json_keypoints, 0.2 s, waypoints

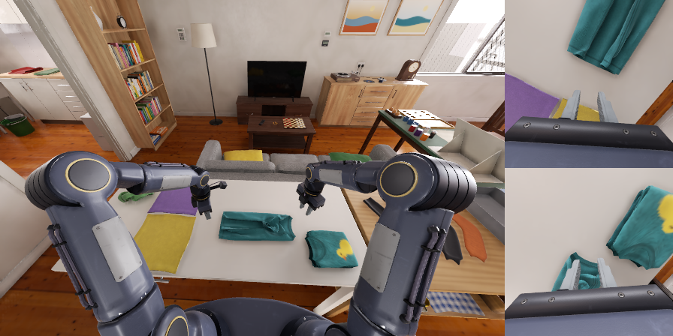R 501 -203 972, 0 0 -100, -86 -52 0, 30. L 466 221 961, 0 0 -100, -93 -37 0, 30. Base. Camera 58 5 1596, 75 4 -66, 5 -100 0
{"right": {"points": [501.3, -203.1, 1091.9, 522.3, -190.4, 971.8, 479.8, -216.0, 971.9]}, "left": {"points": [465.6, 221.6, 1081.4, 442.8, 212.4, 961.3, 489.2, 230.6, 961.5]}, "base": [0.0, 0.0, 0.000]}

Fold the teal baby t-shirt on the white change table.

{"right": {"points": [507.3, -202.6, 1091.2, 527.2, -188.3, 971.2, 486.8, -217.2, 971.3]}, "left": {"points": [451.0, 201.0, 1081.6, 433.4, 188.1, 961.0, 478.0, 210.3, 962.4]}, "base": [-0.1, -0.1, 0.000]}
